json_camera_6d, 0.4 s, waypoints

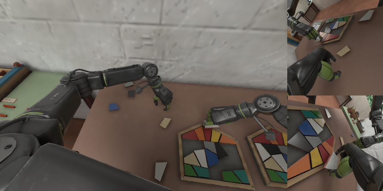R 331 137 584, -4 40 91, -99 10 -9, 38, tips 15 10 124, 15 82 125, 6 45 63, -10 42 56, -22 41 51. L 93 61 643, -3 56 83, -80 -51 32, 23, tips 15 -20 124, 15 -73 125, 6 -43 74, -10 -40 66, -22 -39 59. Base. Camera 605, 0 -61 -79
{"right": {"position": [0.331, 0.137, 0.584], "rotation": [0.131, 0.909, -0.395, -0.991, 0.105, -0.087], "gripper": 0.038, "thumb": [0.015, 0.010, 0.124], "index": [0.015, 0.082, 0.125], "middle": [0.006, 0.045, 0.063], "ring": [-0.010, 0.042, 0.056], "little": [-0.022, 0.041, 0.051]}, "left": {"position": [0.093, 0.061, 0.643], "rotation": [-0.595, 0.654, -0.468, -0.803, -0.505, 0.315], "gripper": 0.023, "thumb": [0.015, -0.020, 0.124], "index": [0.015, -0.073, 0.125], "middle": [0.006, -0.043, 0.074], "ring": [-0.010, -0.040, 0.066], "little": [-0.022, -0.039, 0.059]}, "base": [0.000, 0.000, 0.000]}

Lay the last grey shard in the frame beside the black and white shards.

{"right": {"position": [0.346, 0.186, 0.545], "rotation": [0.146, 0.905, -0.400, -0.989, 0.117, -0.095], "gripper": 0.022, "thumb": [0.016, 0.026, 0.122], "index": [0.016, 0.067, 0.123], "middle": [0.006, 0.045, 0.063], "ring": [-0.011, 0.042, 0.056], "little": [-0.021, 0.041, 0.051]}, "left": {"position": [0.019, -0.004, 0.693], "rotation": [-0.193, 0.786, -0.587, -0.981, -0.176, 0.086], "gripper": 0.023, "thumb": [0.014, -0.020, 0.124], "index": [0.015, -0.073, 0.125], "middle": [0.006, -0.043, 0.074], "ring": [-0.010, -0.041, 0.066], "little": [-0.021, -0.039, 0.059]}, "base": [0.000, 0.000, 0.000]}
